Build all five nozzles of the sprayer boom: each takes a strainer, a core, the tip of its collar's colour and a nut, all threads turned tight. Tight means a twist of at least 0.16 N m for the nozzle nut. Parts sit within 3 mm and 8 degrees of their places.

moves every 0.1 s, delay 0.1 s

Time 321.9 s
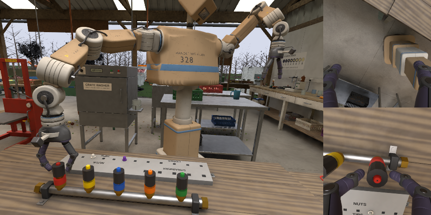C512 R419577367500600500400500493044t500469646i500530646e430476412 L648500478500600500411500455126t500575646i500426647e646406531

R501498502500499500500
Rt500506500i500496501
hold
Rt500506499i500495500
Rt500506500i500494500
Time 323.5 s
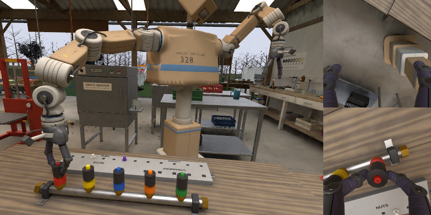C512 R419577367500600500414500551027t500478645i500522646e429477413 L648500478500600500411500455126t500575646i500426647e646406531

R499497502500559500500
R499498502500558500500
R499498502500558500500
R499497503501557501500
R499498503501558501500
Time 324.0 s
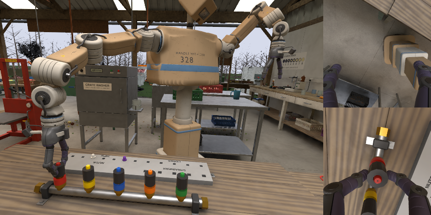C512 R419578367500600500512500599027t500478645i500522646e431480413 L648500478500600500411500455126t500575646i500426647e646406531

R499498503500558500500
R500498504500558500500
R500498504500557500500
R500498504500558500500
R500498504500557500500
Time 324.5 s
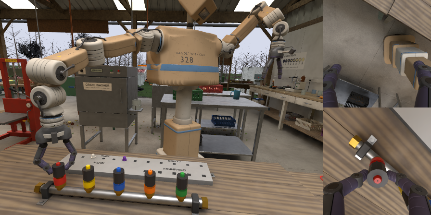C512 R418578367501600500587500549027t500478645i500522646e432483413 L648500478500600500411500455126t500575646i500426647e646406531

R500498504501559500500
R501498504501559500500
R501498504500557500500
R501498504500558500500
R501498503500557500500
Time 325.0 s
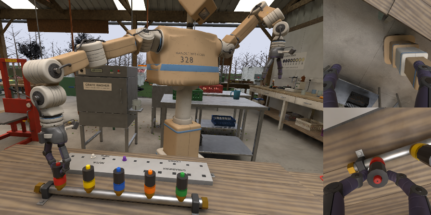C512 R418578367500600500586499449027t500479645i500522646e432485413 L648500478500600500411500455126t500575646i500426647e646406531

R502498503500558500500
R502498503500558500500
R502498503500557500500
R502498502500558500500
R501498502500557500500
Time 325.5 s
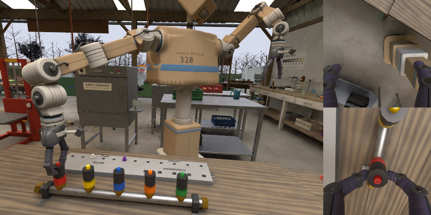C512 R418578367500600500489500401027t500478645i500522646e432487414 L648500478500600500411500455126t500575646i500426647e646406531

R501498502500558500500
R501498502500558500500
R501498502499559500500
R501498502499556500500
R500498502500551500500
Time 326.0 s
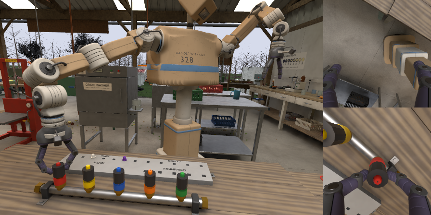C512 R419578367500600500414500450027t500478645i500522646e432488415 L648500478500600500411500455126t500575646i500426647e646406531

R500498501500541500500
R500498501500525500500
hold
hold
Rt500523490i500466484
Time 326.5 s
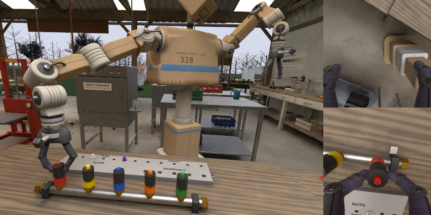C512 R419578367500600500400500496027t500478645i500522646e433489415 L648500478500600500411500455126t500575646i500426647e646406531

Rt500508497i500488496
Rt500499500i500501500
R500498502t500497500i500503500
Rt500496500i500505500
Rt500494500i500507500
Rt500495500i500505500
hold
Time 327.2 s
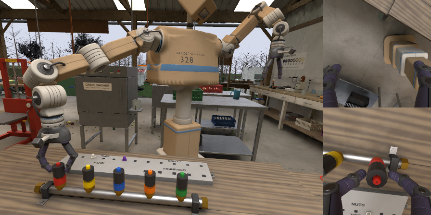C512 R418578367500600500400500496041t500471646i500529646e433489415 L648500478500600500411500455126t500575646i500426647e646406531

R501497502500497500500t500499500
R501498502500485500500
R501498502500470500500
R501498502499455500500
R500498502499447500500
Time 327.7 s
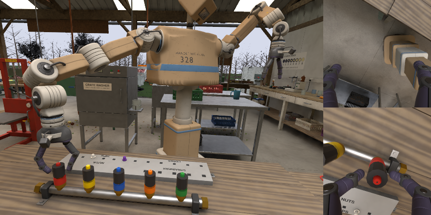C512 R418578367500600500406500467044t500469646i500530646e433489414 L648500478500600500411500455126t500575646i500426647e646406531

R500498503500443500500
R501498502500442500500
R501498502500442500500
R501498502500443500500
R501497502500442500500
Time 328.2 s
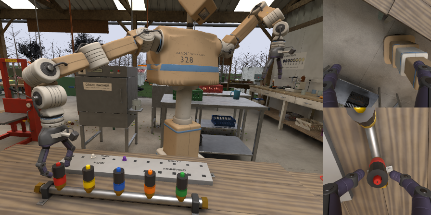C512 R418578367500600500489500401044t500469646i500530646e433487413 L648500478500600500411500455126t500575646i500426647e646406531

R501497502500442500500
R501498502500442500500
R500498503500443500500
R501498502500441500500e498493499
R501498502500443500500
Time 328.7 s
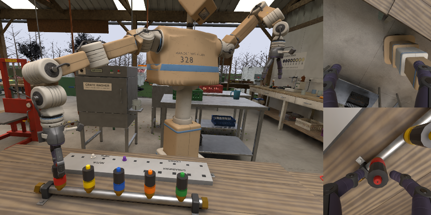C512 R418578367500600500574500433044t500469646i500530646e434486413 L648500478500600500411500455126t500575646i500426647e646406531

R501498504500442500500
R500498503500442500500
R500498503500443500500
R501498501500442500500
R501498502500442500500
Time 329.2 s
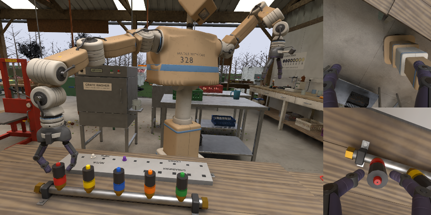C512 R418578367500600501595499530044t500469646i500530646e432483413 L648500478500600500411500455126t500575646i500426647e646406531

R501498502500442500500
R501498502500442500500
R500498502499441500500
R500498502499442500500
R500498502500443500500
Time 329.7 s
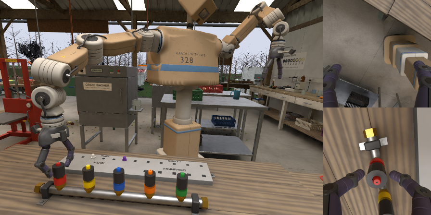C512 R418578367500600500521500598044t500469646i500530646e431480413 L648500478500600500411500455126t500575646i500426647e646406531

R500498502500443500500
R501498501500442500500
R501498502500443500500
R501498501499442500500
R500498502499442500500
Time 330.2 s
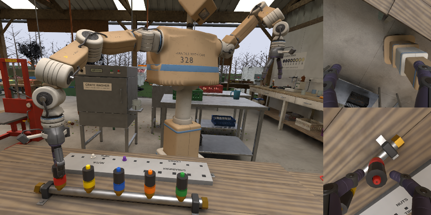C512 R418578367500600501426499568044t500469646i500530646e430478412 L648500478500600500411500455126t500575646i500426647e646406531

R500498502500444500500
R501498502500449500500
R501498501500459500500
R500498502500477500500
R500498501500491500500
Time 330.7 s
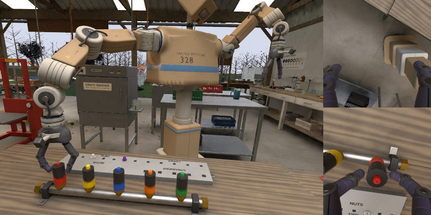C512 R418578367500600500401500488044t500469646i500530646e430475412 L648500478500600500411500455126t500575646i500426647e646406531

hold
R501498502t500504500i500496500
hold
Rt500504500i500496500
Rt500504500i500496500
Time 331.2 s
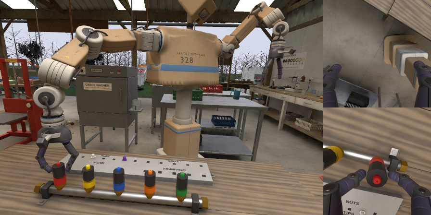C512 R418578367500600500401500485038t500473646i500527646e430475412 L648500478500600500411500455126t500575646i500426647e646406531

Rt500504500i500496500
Rt500504500i500496500
Rt500499500i500499500
Rt500509497i500487496
Rt500519493i500472489
Rt500528487i500462480
R501498501500503500500i500462480
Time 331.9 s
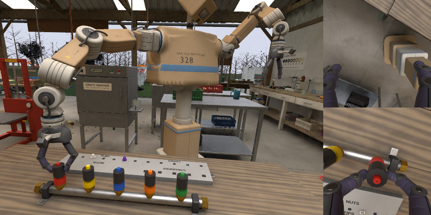C512 R418578368500600500401500485028t500477645i500522646e430475412 L648500478500600500411500455126t500575646i500426647e646406531

R501497501500515500500t500529487i500461479
R501497500499530500500t500530486i500459477
R500498500499545500500
R500497501500554500500
R500497500500558500500
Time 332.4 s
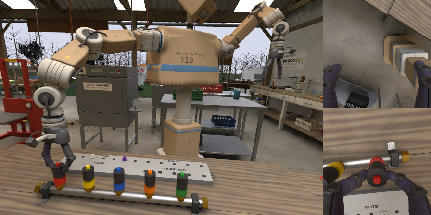C512 R419578368500600500406500533027t500478645i500521646e430476412 L648500478500600500411500455126t500575646i500426647e646406531

R499498500500559500500
R499498501499558501500
R498497501500558501500
R498498502500559500500
R498498502500558500500
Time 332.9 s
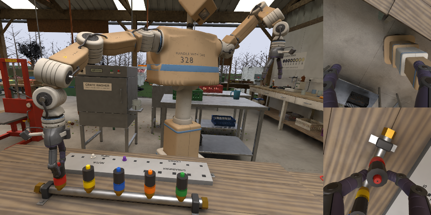C512 R419578367500600500491500600027t500478645i500522646e431480412 L648500478500600500411500455126t500575646i500426647e646406531

R498497503500559501500
R498498503500559501500
R498498503500558501500
R498497504500558500500
R498498504500558500500
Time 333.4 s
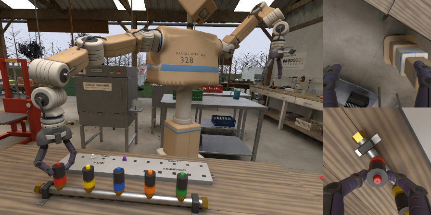C512 R419578366500600500581500558027t500478645i500522646e431483413 L648500478500600500411500455126t500575646i500426647e646406531

R499498505501558500500
R499498505501559500500
R500498505501559500500
R500498505501559501500
R501498505500558501500
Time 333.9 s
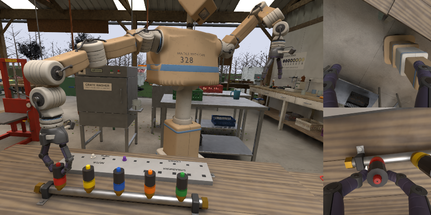C512 R418579366501600500595499469027t500478645i500522646e433485412 L648500478500600500411500455126t500575646i500426647e646406531

R501498505500559500500
R501498505500558499500
R502498504500558500500
R502498504501558500500
R502498503500557500500
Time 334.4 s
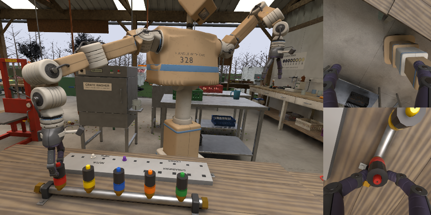C512 R418579367500600500520500402027t500478645i500522646e433487413 L648500478500600500411500455126t500575646i500426647e646406531

R503498503500558500500
R502498503500558500500
R502498502500558500500
R502498502499558500500
R502498501499556500500
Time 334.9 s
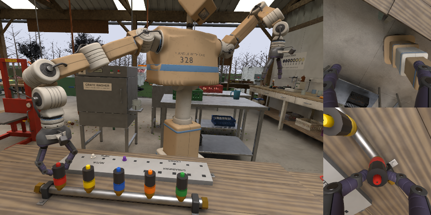C512 R418579368500600500425500434027t500478645i500522646e433488414 L648500478500600500411500455126t500575646i500426647e646406531

R501498501499550500500
R501498500500541500500
R501498500500524500500
hold
R500498501499502500500
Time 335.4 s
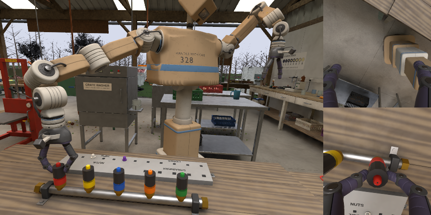C512 R419579367500600500400500495027t500478645i500522646e433489414 L648500478500600500411500455126t500575646i500426647e646406531

hold
hold
R500498501500507500500
R500498501500513500500
R500498502500511500500
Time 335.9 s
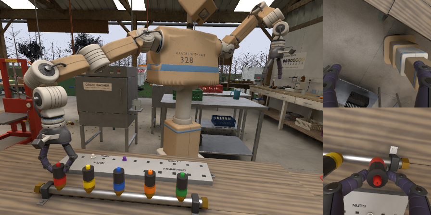C512 R419579367500600500400500501027t500478645i500522646e433489415 L648500478500600500411500455126t500575646i500426647e646406531

hold
hold
Rt500522491i500467485
R500498502t500508498i500488497
Rt500499500i500501500
Rt500497500i500503500
